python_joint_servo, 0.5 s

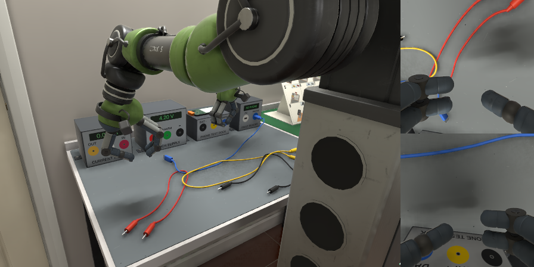R joints -22 -4 91 -34 -88 -85, 429 -130 68, -1 11 -99, -32 94 11, 26, tips 0 -22 130, 12 21 130, -12 21 131. L joints 5 -34 122 -20 -76 -107, 259 229 112, 0 -32 -95, 27 91 -31, 26, tips 0 22 129, 12 -21 131, -12 -21 131. Torso joints 825. Base. Camera -267 402 392, 78 -49 -38, -53 -85 1
right.servo_j([-0.385, -0.066, 1.591, -0.591, -1.543, -1.478])
right.gripper.move(0.026)
right.move_thumb(0.000, -0.022, 0.130)
right.move_index(0.012, 0.021, 0.130)
right.move_middle(-0.012, 0.021, 0.131)
left.servo_j([0.094, -0.598, 2.133, -0.342, -1.333, -1.863])
left.gripper.move(0.026)
left.move_thumb(0.000, 0.022, 0.129)
left.move_index(0.012, -0.021, 0.131)
left.move_middle(-0.012, -0.021, 0.131)
torso.move(0.825)
base.move(0.000, 0.000, 0.000)

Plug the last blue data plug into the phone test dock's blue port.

right.servo_j([-0.780, 0.119, 1.363, -0.652, -1.701, -1.242])
right.move_index(0.012, 0.022, 0.131)
right.move_middle(-0.012, 0.022, 0.131)
left.servo_j([0.095, -0.598, 2.133, -0.341, -1.332, -1.865])
left.gripper.move(0.027)
left.move_thumb(0.000, 0.023, 0.130)
